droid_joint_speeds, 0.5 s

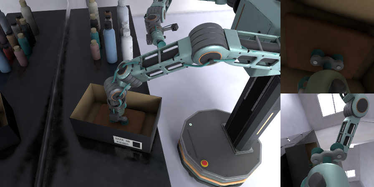R joints 81 44 88 113 -1 -21 -10, 491 14 1090, 0 100 -2, 1 2 100, 40. L joints 108 -1 16 58 22 -47 56, 688 181 878, 1 0 -100, -92 40 -1, 0. Torso joints 673. Camera 674 704 1610, -10 -67 -74, -99 14 0

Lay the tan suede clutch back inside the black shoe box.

[0.00, 0.00, 0.00, 0.00, 0.00, 0.00, 0.00, 0.00, 0.05, 0.00, 0.00, 0.03, 0.01, -0.02, 0.00, 0.00, 0.000]
